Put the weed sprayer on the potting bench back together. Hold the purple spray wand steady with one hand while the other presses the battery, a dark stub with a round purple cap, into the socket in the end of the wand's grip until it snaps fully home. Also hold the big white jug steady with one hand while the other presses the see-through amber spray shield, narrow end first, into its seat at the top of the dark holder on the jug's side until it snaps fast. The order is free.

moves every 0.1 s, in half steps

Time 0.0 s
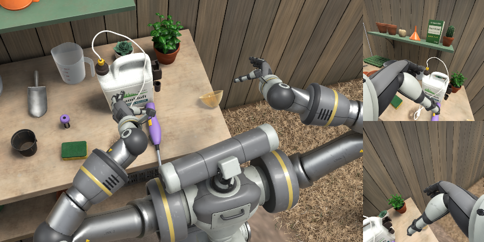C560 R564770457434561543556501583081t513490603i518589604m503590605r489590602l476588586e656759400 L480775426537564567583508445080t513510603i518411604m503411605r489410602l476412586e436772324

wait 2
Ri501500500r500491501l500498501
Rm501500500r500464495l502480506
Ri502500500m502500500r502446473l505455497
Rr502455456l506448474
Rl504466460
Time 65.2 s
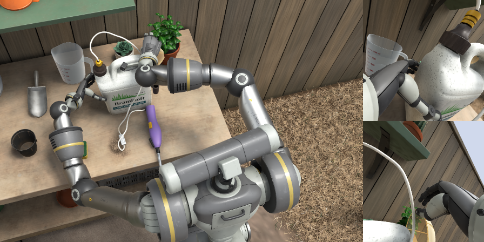C560 R485807510489574566521437575014t513526604i520552605m506552605r492534556l482532550e564789457 L443851490590534527529501404080t513519597i519394594m504397599r489401597l477408583e438858385

R493484500473478510500
R494484502472478509500 Lt499493504i499503502m500508503
R497484499472478509500
R503488498473476506500
R511492498472476504500
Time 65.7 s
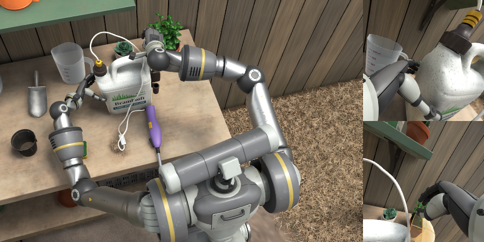C560 R484804509473586543508457590014t513526604i520552605m506552605r492534556l482532550e573787460 L443851490590534527529501404080t513521598i519395594m505398600r489401597l477408583e438858385

R514496500471478503500
R514498500469478501500
R516498499469478501500
R516498499471478500500 Lt500491503m499506501
R513498501477482501500
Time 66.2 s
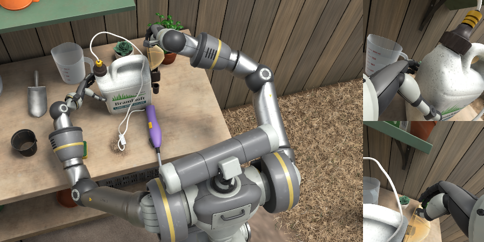C560 R488803508465593509487486598014t513526604i520552605m506552605r492534556l482532550e580789462 L443851490590534527529501404080t513520598i519395594m504398600r489402597l477408583e438858385

R507500500484488501500
R504500499
hold
R499500498500500500500
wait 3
R498502501
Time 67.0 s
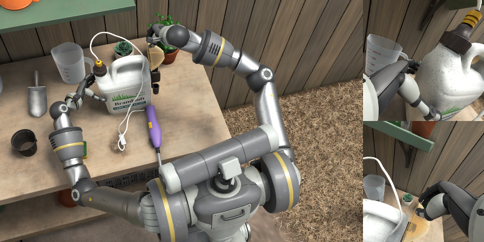C560 R489803507465594503484491598014t513526604i520552605m506552605r492534556l482532550e581790463 L443851490590534527529501404080t513520597i519395594m504398599r489402597l477408583e438858385

R499502503
hold
R500502500
hold
Lt501491504m499507502r499501501
R498502501t500502500i500498500m500497500
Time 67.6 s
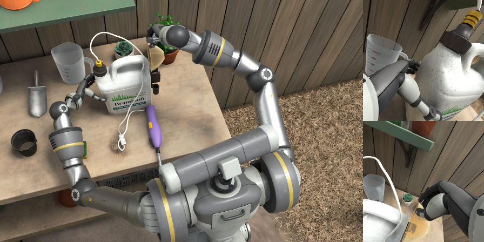C560 R489803508465594503484491598014t513526604i520552605m506552605r492534556l482532550e581790463 L443851490590534527528501404080t514520597i519395594m504398599r489402597l477408583e438858385

R500508500t500504500i500497500m500495500
R500512500i500497500m500495500 Li500502501r500502501
R500512500t500504500i500496500m500495500
R499512498t500504500m500495500
R499512498i500496500m500495500
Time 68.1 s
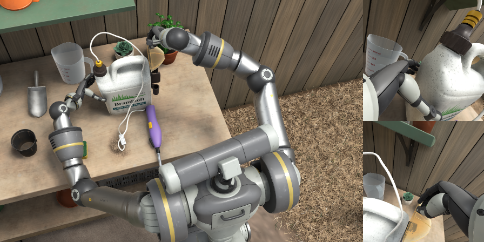C560 R489806507465594503484491598002t513532604i520547605m506545605r492534556l482532550e582791463 L443851489590534527528502404080t514521598i519396594m504399599r488403598l477408583e438858385

R500512500t500504500i500496500
R498512501t500504500i500496500
R498512501i500496500
R498512501t500505498i500498499m499496498r500500499
R498516501t503524488i497489495m498488493r500500498l500501499
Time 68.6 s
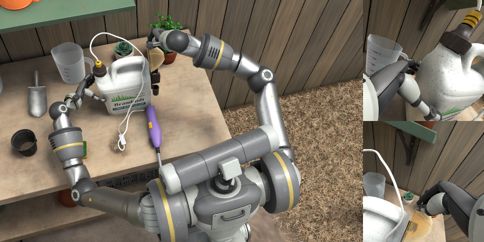C560 R489808507464593503484490598000t514535604i520543605m505541605r492534555l482532550e583792464 L443851489590534527528502404080t513520598i518396594m504399600r488403598l477408583e438858385

R499520503t506538474i495481489m497481486r500500497l500500498
R499522506t507542466i494477486m497479484l501500498
R500524507t506537469m498486489r500500498l501500498
R502522506t507531474i494477486m499492495r500500498l501501498 L503500505t498490504r501501500
Rt506521482i495484490m500496498r500500498l500500498 Lt501490504m499507502
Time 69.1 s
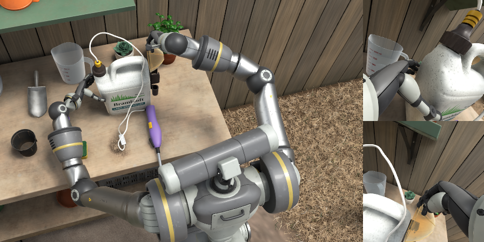C560 R488811507464593503483491598000t513555594i518537602m503526594r492534552l483533547e583794464 L442851489590534527528501404080t513520598i519396594m504398599r489403598l477408583e437858385

Rt506518483r500500498l500500498 Lm498507502
Rr500500498l500500498 Lr501500500
Rr500500498
R505508504r500501498l500501498
Ri495485490m499496497r500501498
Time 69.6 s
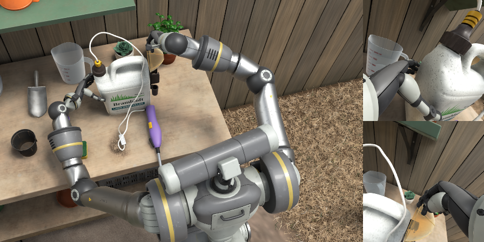C560 R488811507464593503483491598000t513556594i519537602m504526595r492534549l482534544e583794464 L442850489590534527528502404080t513520598i519395594m504398599r489402597l477408583e437857385

hold
Rt506518484r500501499l500501499
R508502505t505514488i496488493m500499500l500501500 Lt501495502i500501500m499504501r500501500
R512492504t502495502i500502500m501515507r500500502l500500502 Lt500499500i500501500m500501500r499500500l500499500
R519478504498502501500t500465510i502522504m502533511r500499503l500499503 L498498501t500501500i500499500m500499500r500499500
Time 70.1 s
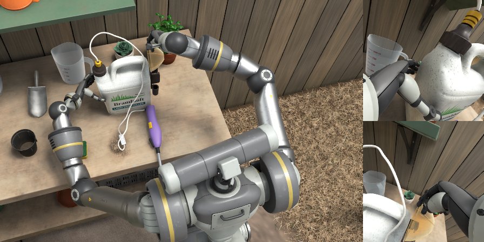C560 R489810507465593502483491598000t514554595i520540603m504530597r492535549l482534544e583793464 L443851489590534527528501404080t513520597i519395594m504397599r489402597l477408583e438858385

R527464501493500504500t499457511i502531503m501542509r500499507l500499504 L485492495t500501499i500499499m500499499r500499499l500499499
R531466496488498510500t498457511i502531501 L470484491t498502499i500498499r500498499
R527480487479498516500t498463507i501522500 L454476485499500503500t500503498i500498498m500499498r500498498l500498498
R525494484473498520500i499507499r500500502l501499503 L447478482498502508500t500507496i500496497m500495495r500492494l500494495
R525500484470496524500 L456486484498502518500t501508494i499497497m500492493r501489492l499490490
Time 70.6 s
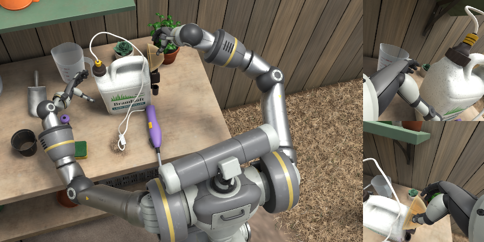C560 R496804504452587486482506598049t512509605i521571604m505570605r492534555l482533549e591794465 L432846486589538526528502404080t513526594i519392591m504394596r489397593l477403579e435853385

R528500481470496524500 L469498485496504527500t500507494l498491491
R528500481470496524500t501499499i499500501l500500501 L477504484495506532500
R526500481469496522500 L479506483496506534500t500502498r500498498
R524502482471496521500 L481508486497508535500m500500499l499497496
R523504480471498521500 L483508485495508537500
